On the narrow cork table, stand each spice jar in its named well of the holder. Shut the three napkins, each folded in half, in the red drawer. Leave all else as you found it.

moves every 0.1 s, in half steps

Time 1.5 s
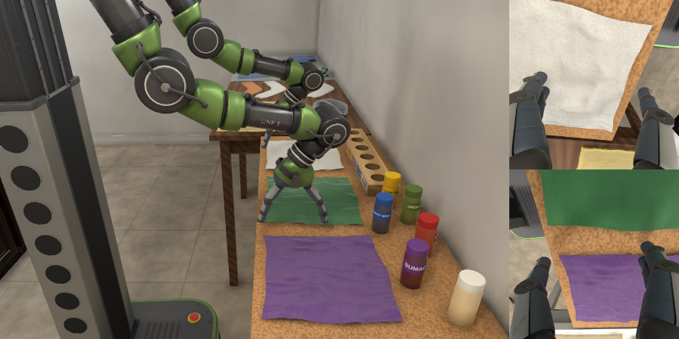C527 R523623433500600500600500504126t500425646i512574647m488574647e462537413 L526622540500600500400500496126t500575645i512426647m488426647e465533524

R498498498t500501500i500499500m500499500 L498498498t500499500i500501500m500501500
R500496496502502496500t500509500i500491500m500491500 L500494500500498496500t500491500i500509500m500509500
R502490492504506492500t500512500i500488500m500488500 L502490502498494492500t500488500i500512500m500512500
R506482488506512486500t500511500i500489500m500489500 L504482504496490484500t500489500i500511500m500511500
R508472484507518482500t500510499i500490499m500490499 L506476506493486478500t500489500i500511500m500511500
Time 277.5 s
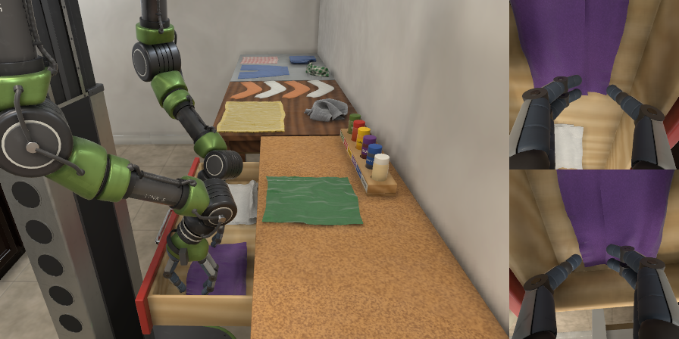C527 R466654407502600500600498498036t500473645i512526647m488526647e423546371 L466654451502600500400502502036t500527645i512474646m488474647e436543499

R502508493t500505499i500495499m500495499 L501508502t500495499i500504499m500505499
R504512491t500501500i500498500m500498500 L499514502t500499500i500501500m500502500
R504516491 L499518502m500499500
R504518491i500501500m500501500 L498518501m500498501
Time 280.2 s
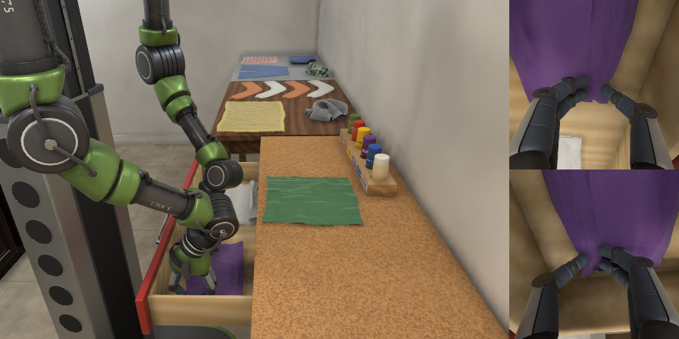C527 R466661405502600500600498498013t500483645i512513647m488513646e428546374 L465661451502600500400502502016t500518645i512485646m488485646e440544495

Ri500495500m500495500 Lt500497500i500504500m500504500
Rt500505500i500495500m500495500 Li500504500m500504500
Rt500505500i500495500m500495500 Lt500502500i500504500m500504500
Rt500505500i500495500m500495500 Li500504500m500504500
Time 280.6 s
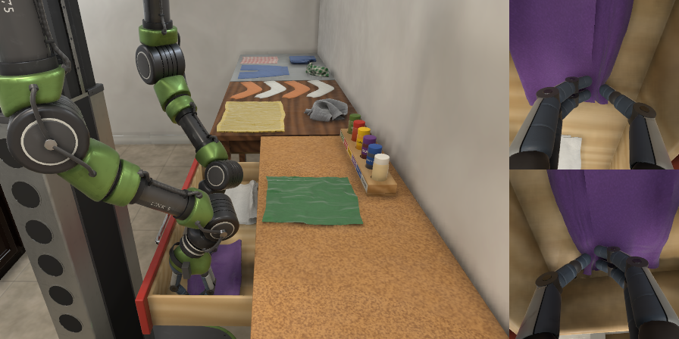C527 R466661405502600500600498498004t500487646i512508647m488508647e428546374 L466661451502600500400502502010t500516645i512489646m488489646e440544495

Rt500501500i500495500m500495500 Li500504500m500504500
Rt500499500i500495500m500495500 Lt500502501i500504500m500504500
Ri500494500m500495500 Lt500502501i500504500m500504500
Rt500504499i500498499m500498499 Li500504501m500504501
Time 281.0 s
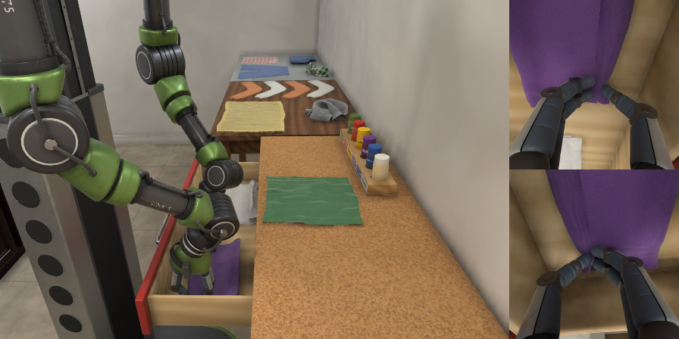C527 R467661405502600500600498498000t500487646i512504647m488504647e428546374 L466661451502600500400502502008t500518645i512493646m488493646e440544495

Rt500508498i500496498m500497498 Li500505500m500504500
Rm500497498 Li500505500m500504500
Rt500506498i500497498 Lt500499500i500501500m500501500
Lt500495499i500503499m500503499
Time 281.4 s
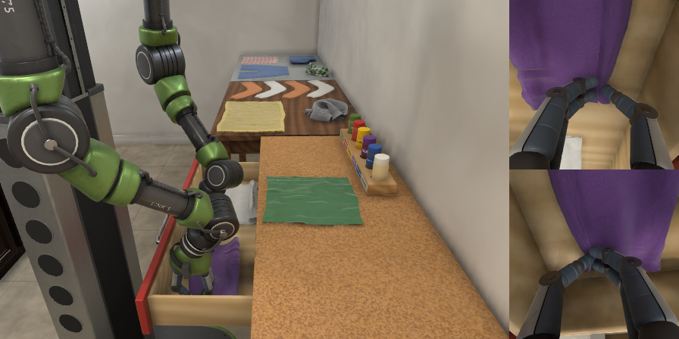C527 R467661405502600500600498498000t500491645i512502646m488503646e428546374 L466661451502600500400502502005t500519645i512497647m488497646e440544495

Lt500494498i500503498m500503498
hold
Lt500496499m500503499
hold
hold
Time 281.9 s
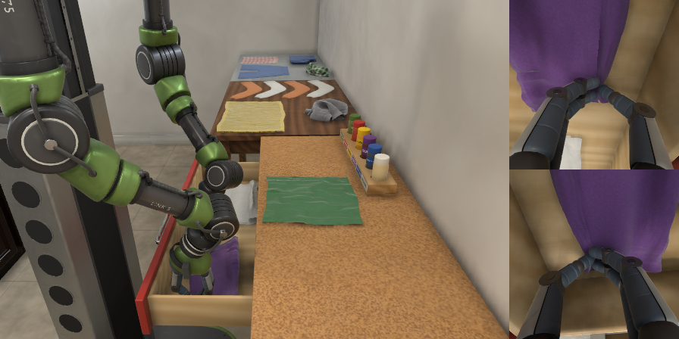C527 R467661405502600500600498498000t500491645i512501645m488503646e428546374 L466661451502600500400502502000t500514644i512500645m488499646e440545495

Li500501500
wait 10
R499500498 L499500502
R499498498 L499498502
R499496498 L499496502
Li500502499m500502499
R498496501 L498496501t500498500
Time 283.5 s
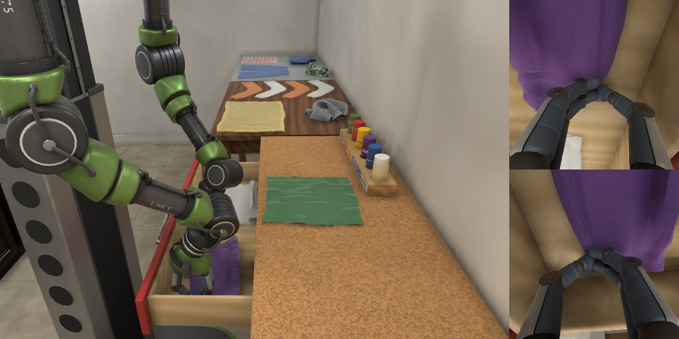C527 R467661405502600500600498498000t500491645i512501645m488503646e428546374 L466661451502600500400502502000t500514644i512500645m488500645e439544496

hold
Li500501500
Li500501500m500502500
hold
Li500502500
Rt500503499i500499500m500498499 Li500499500m500499500
Rt500497500i500506501m500505500 Lt500502500i500492501m500492501
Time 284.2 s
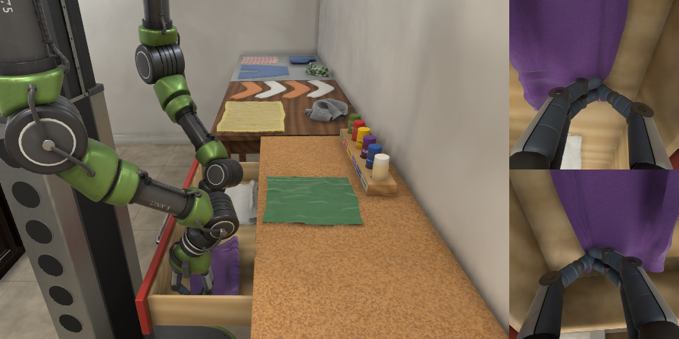C527 R467660405502600500600498498000t500491645i512502646m488503646e428546374 L465660451502600500400502502000t500513644i512501645m488500645e439544496

Rt500492500i500514501m500512500 Lt500505501i500484501m500484501
Rt500490501i500516501m500514501 Lt500506501i500482501m500483501
L500500500t500505501i500487501
Rm500506500
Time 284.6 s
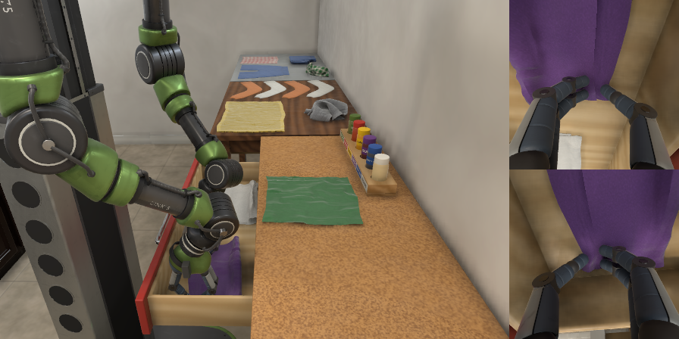C527 R467660405502600500600498498017t500482646i512517647m488516647e428546374 L465660451502600500400502502017t500518645i512484646m488484646e439544496

Rt500498500
hold
Lm500499500
hold
R500498500 L498496501
R500496500
R500492500 L498492501
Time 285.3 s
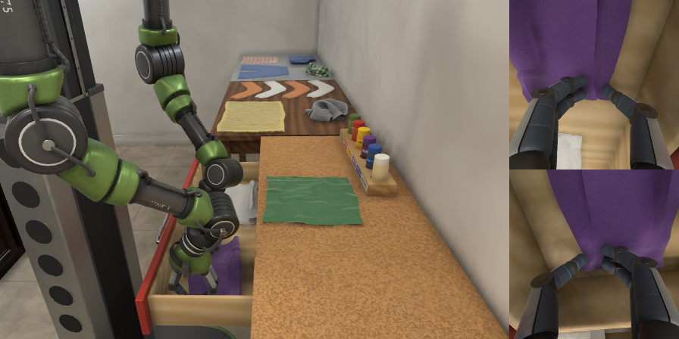C527 R467660405502600500600498498020t500481645i512518647m488518646e427546373 L465660451502600500400502502020t500519645i512482647m488482646e439544496

R498488501 L500490500
R498484501 L500484500
R498480499 L500480500
R500480500 L499480498
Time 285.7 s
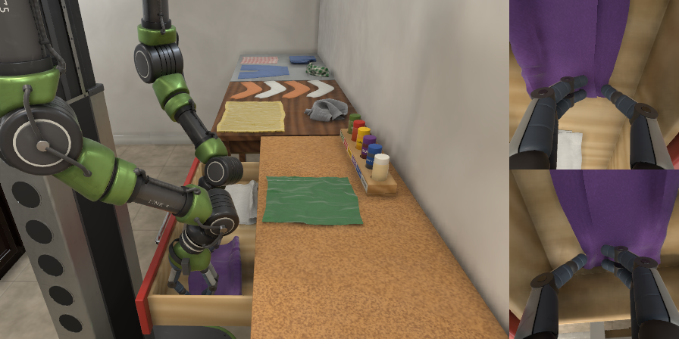C527 R467658405502600500600498498020t500481645i512518647m488518646e426546373 L466658451502600500400502502020t500519645i512482647m488482646e438544497

hold
L498494501
hold
hold
hold
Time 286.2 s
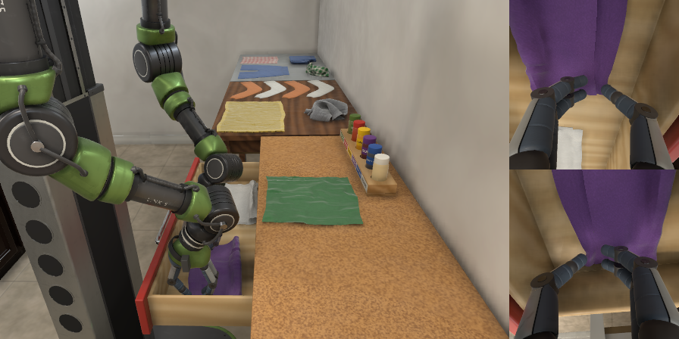C527 R467656405502600500600498498020t500481645i512518647m488518646e425546372 L466656451502600500400502502020t500519645i512482647m488482646e437544498

R504494501 L506492498
R513488501501500498500 L512486497499500498500
R521480502501500496500 L520480497499500496500
R530478502500500494500 L526478497500500494500
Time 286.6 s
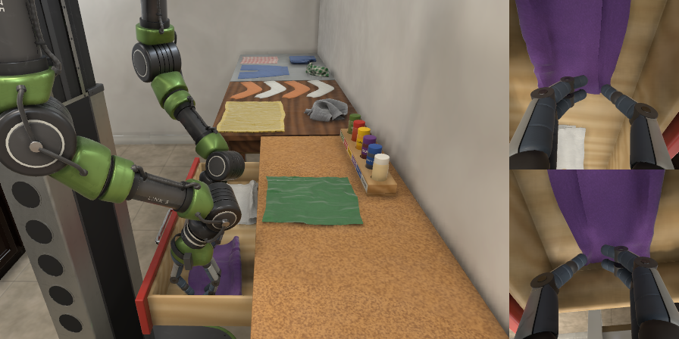C527 R469654405503600500600497498020t500481645i512518647m488518646e425546372 L467654451503600499400503502020t500519645i512482647m488482646e437544498

R534480501500500492500 L531480498500500492500
R535482501499500490500 L534484497499500490500
R535488499 L532488497500500492500
R531490500500500492500 L531492498500500492500
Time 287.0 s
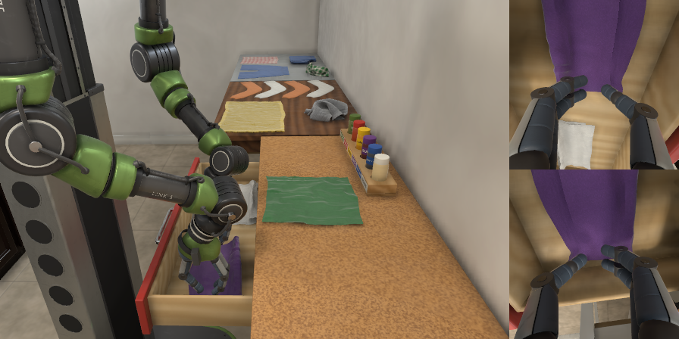C527 R475652405508600500600492498020t500481645i512518647m488518646e425546372 L473652450508600499400508502020t500519645i512482647m488482646e436543498

R527494499500500494500 L525494500500500494500
R518498499500500494500 L518498499
L510498499501500496500
R504500499
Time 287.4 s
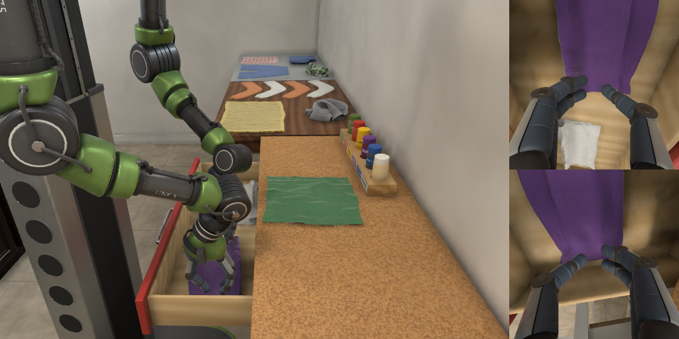C527 R478651405511599500599489498020t500481645i512518647m488518646e425546373 L476651450510599499401510502020t500519645i512482647m488482646e436544497

hold
hold
hold
R492500502499500502500t500494500i500505500m500506500 L492502502501500504500t500506500i500494500m500495500
R486502502500500506500 L486504502500500506500
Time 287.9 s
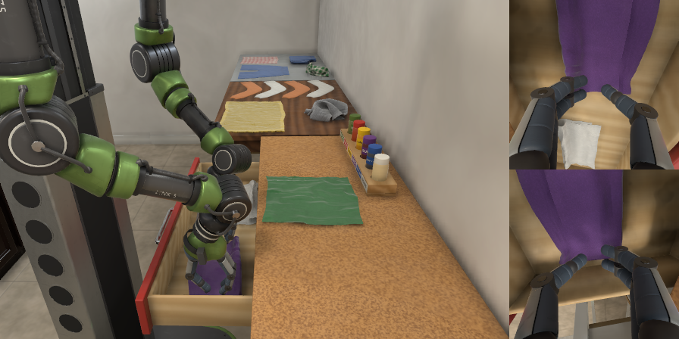C527 R478651405511599500599489498021t500480645i512519647m488518646e425546373 L476651450511599500401511502021t500520645i512481647m488481646e436544497

R478506502500500508500 L480506501500500508500m500495500
R476510502501500510500t500498500 L476510502499500511500
R474514503501500510500 L474512503501500510500
R474516503501500510500 L474516503501500510500
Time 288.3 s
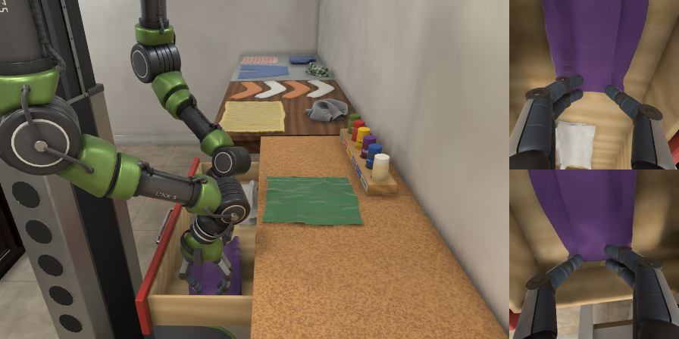C527 R474653405506600500600494498031t500475645i512523647m488523646e426546373 L472653451505600500400505502031t500525645i512477647m488477647e436544497

R476518502 L474518503
R478518502499500504500 L478520502499500504500
R482520501 L482520501
R484520500 L485518500
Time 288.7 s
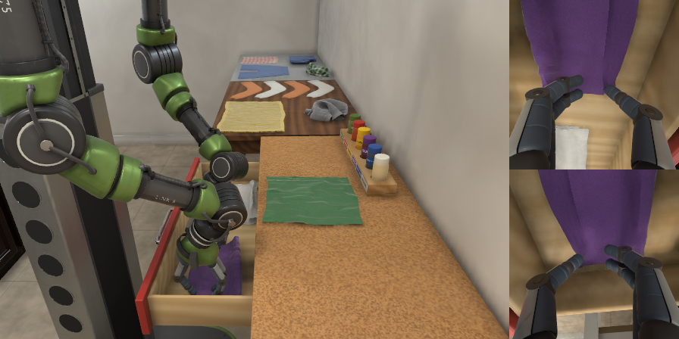C527 R471656406502600500600498498031t500475645i512523647m488524646e427546374 L469656451502600500400502502031t500525645i512476647m488476647e437544496

R487520499 L487518499
R492518500 L491518498
R494516500 L494516500
R498514501 L498516501
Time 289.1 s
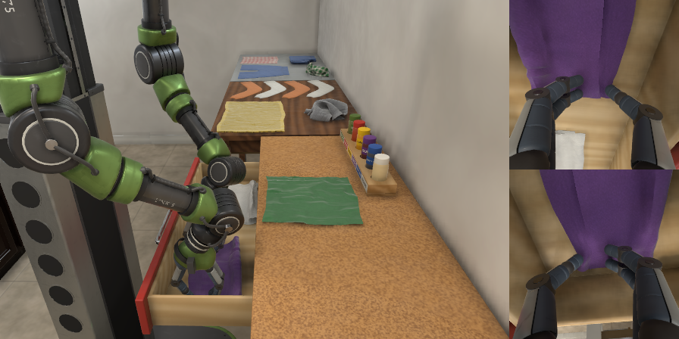C527 R469659405502600500600498498031t500475645i512523647m488524646e429546374 L467659451502600500400502502031t500525645i512476647m488476647e439544495

R498512501 L498512501
R500510500 L498512501
R498510501 L498508501
L498508501
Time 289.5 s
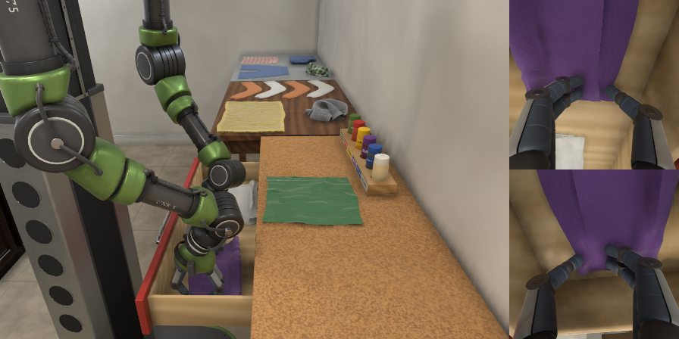C527 R469661405502600500600498498031t500475645i512523647m488524646e430546375 L467661451502600500400502502031t500525645i512476647m488476647e440545494

hold
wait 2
Ri500499499 Li500501500
Rt500504500i500494499m500495500 Lt500496500i500505500m500505500
Ri500495500
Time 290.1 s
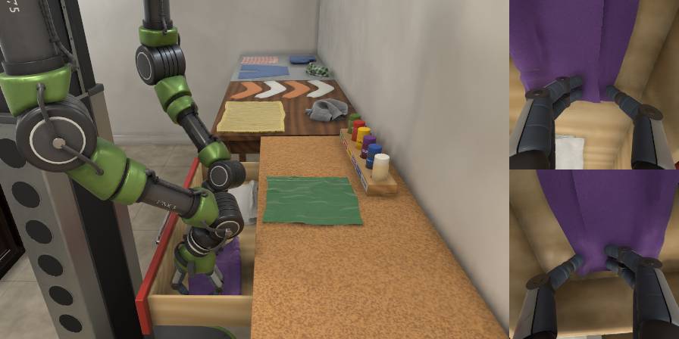C527 R469661406502600500600498498029t500476645i512522646m488523646e431546375 L467661451502600500400502501030t500524645i512477647m488477646e440545494

Rt500504500 Li500505500
Rt500504500i500496500m500495500 Lt500496500i500505500m500504500
Rt500504500i500495500m500495500 Li500505500m500504500
Rt500504500i500495500 Lt500496500i500505500m500504500
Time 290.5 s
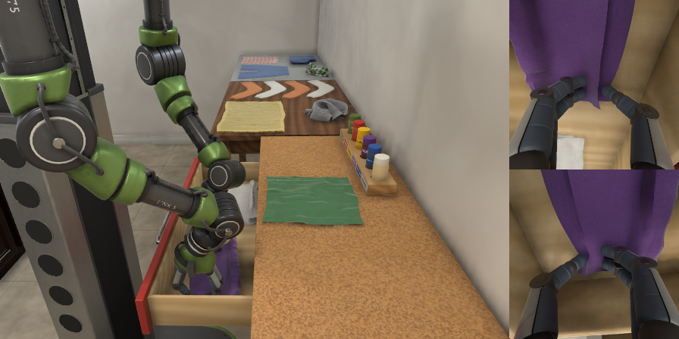C527 R469661406502600500600498498019t500481645i512516646m488517647e431546375 L467661451502600499400502501020t500519645i512483647m488482646e440545494

Rt500504500i500495500m500495500 Li500505500m500504500
Rt500504500i500495500m500495500 Lt500497500i500505500m500504500
Ri500495500m500495500 Lt500497500i500505500
Rt500504501i500495500m500495500 Lt500497501m500504501
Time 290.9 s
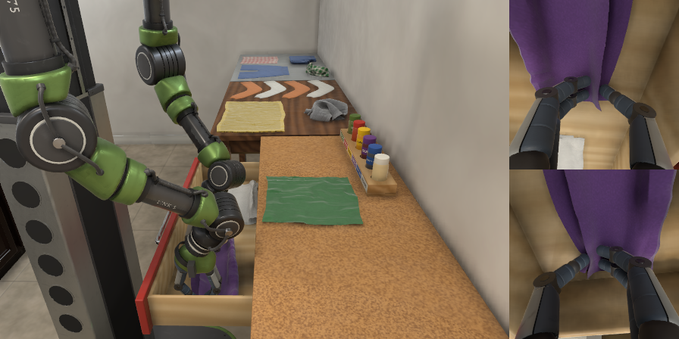C527 R469661406502600500600498498009t500485645i512511647m488512647e431546375 L467661451502600499400502501012t500516645i512488646m488486646e440545494

Rt500504501i500495500m500495500 Lt500497501i500504501
Rt500504500i500495500m500495500 Lt500497500i500504500m500504500
Rt500505500i500495500m500495500 Lt500495500i500505500m500505500
Rt500505500i500494500m500495500 Lt500495500i500506500m500505500
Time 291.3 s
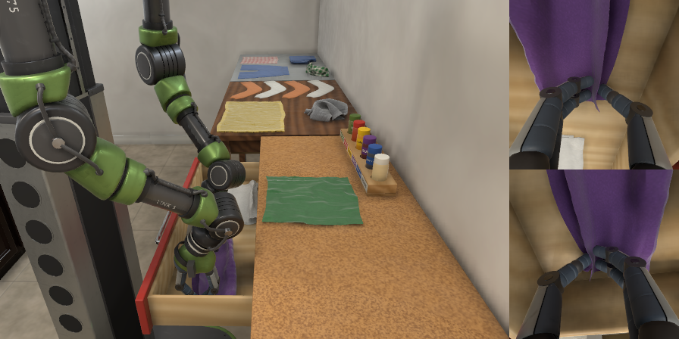C527 R469661406502600500600498498000t500489645i512506647m488507647e430546375 L467661451502600499400502501005t500513645i512491647m488490646e440545494

Rt500505500i500494500m500495500 Lt500495500m500505500
R499504498t500501500m500494500 Lt500494500i500506500m500505500
Rt500504498i500496498m500497498 Lt500499499i500506499m500506499
Rt500508497i500494497m500494497 Li500502499m500506499
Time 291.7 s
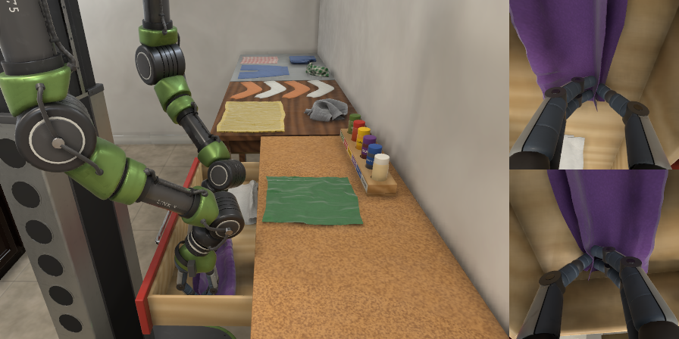C527 R469661406502600500600498498000t500489646i512504648m488505647e430546375 L467661451502600499400502501000t500512646i512495648m488493647e440545494

Rt500510497i500493497m500494497 Lm500504499
Rt500509497 Lt500493498i500505498m500503498
Lt500490497i500506498m500505498
hold
Lm500505498
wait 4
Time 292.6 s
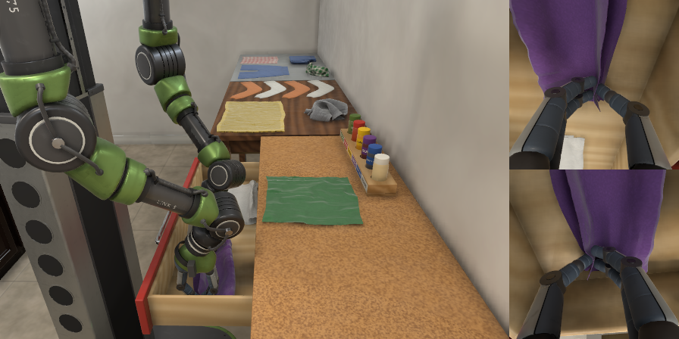C527 R469661406502600500600498498000t500490646i512504648m488506647e430546375 L467661451502600499400502501000t500510646i512495647m488494647e440545494

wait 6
Rt500510496m500492497 Lt500491497i500507497m500506498
Rt500512495i500490496m500490496 Lt500488495i500509496m500508497
R498504499t500513494i500490495 L499504502i500510496
L499502502
R498500499 L499500502
R498498499 L499498502
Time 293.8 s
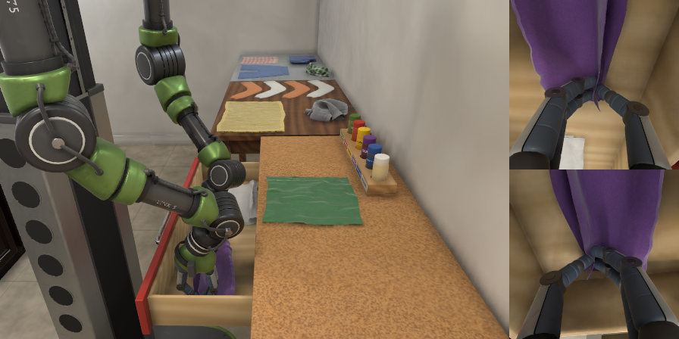C527 R469661406502600500600498498000t500490646i512504647m488506647e430546375 L467661451502600499400502501000t500510646i512495647m488494647e440545494

R498494499 L498494501
R498492499 L498492501
R499488498 L498488501
R499486498 L498486501m500507497
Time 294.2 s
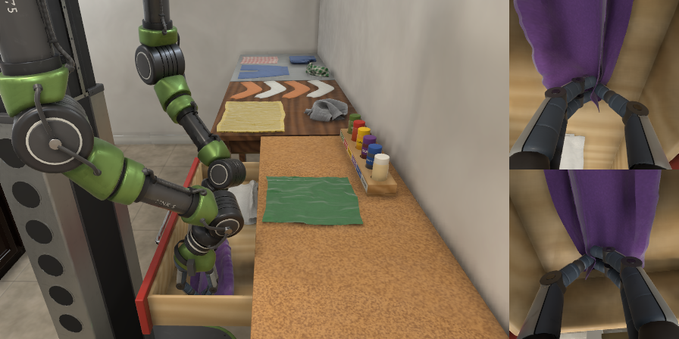C527 R469660406502600500600498498000t500491646i512503647m488504647e429546374 L467660451502600499400502501000t500509646i512495647m488496646e439544495

R500484500 L498484501
R498484501 L499484502
R498486501 L498486501
R498488499 L500486500
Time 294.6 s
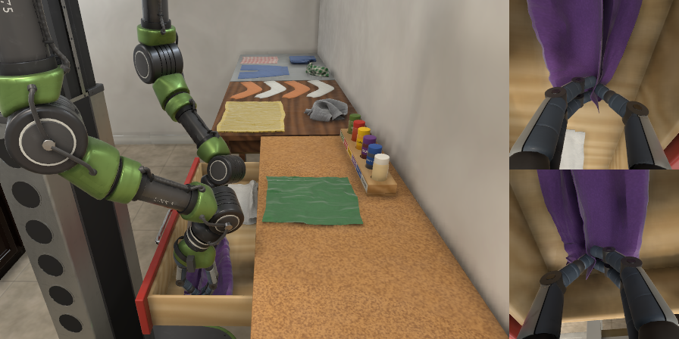C527 R469657406502600500600498498000t500491646i512503647m488504647e428546373 L467657451502600499400502501000t500509646i512495647m488496646e438544496

R498490499
hold
R500498500
hold
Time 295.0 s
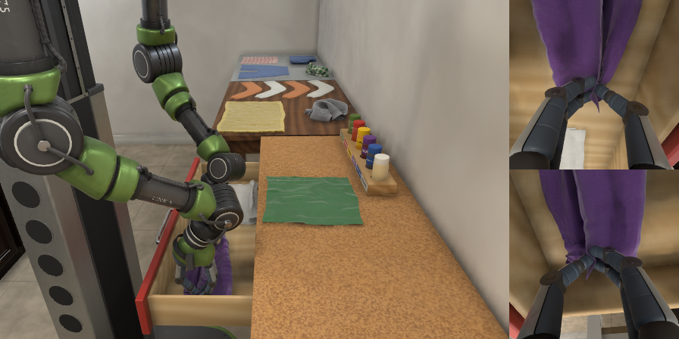C527 R469656406502600500600498498000t500491646i512503647m488504647e427546373 L467656451502600499400502502000t500509646i512495647m488496646e437544497

hold
hold
L498506501
L498512501
L498518501
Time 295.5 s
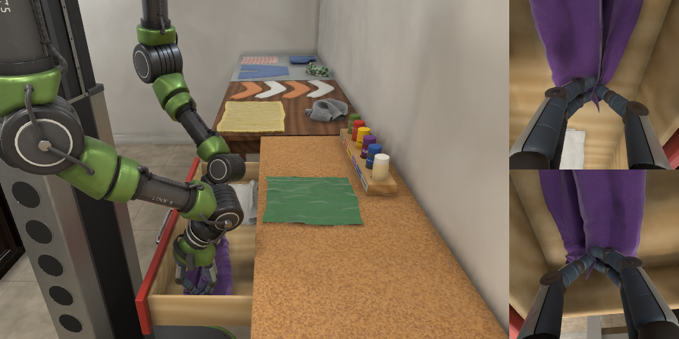C527 R469656406502600500600498498000t500491646i512503647m488504647e427546373 L467657451502600500400502501000t500509646i512495647m488496646e438544497

L500520500
L500518500
L500516500
L499514502
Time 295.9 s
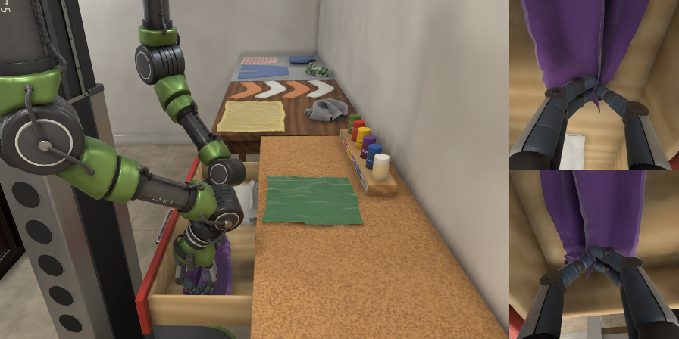C527 R469656406502600500600498498000t500491646i512503647m488504647e427546373 L467660451502600499400502502000t500509646i512495647m488496646e439544495

L498510501
hold
L498506501
hold
hold
L499504502
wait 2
Lt500503499
